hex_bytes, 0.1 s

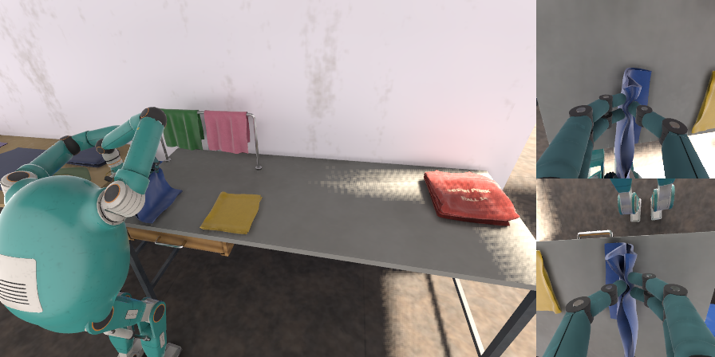R -673 737 1056, 22 97 -6, -94 22 24, 2, tips 0 -7 144, 12 11 145, -12 13 145. L -632 736 1232, 21 98 -5, 95 -21 -23, 1, tips 0 11 146, 12 -7 147, -12 -7 146. Base. Camera 1683, -3 55 83, 100 6 0

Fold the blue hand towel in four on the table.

7FA89E84B8467FA816FFF8008008008008008008008008007FD75284E7BE7FF7FFFFF800800800800800800800800800800800800
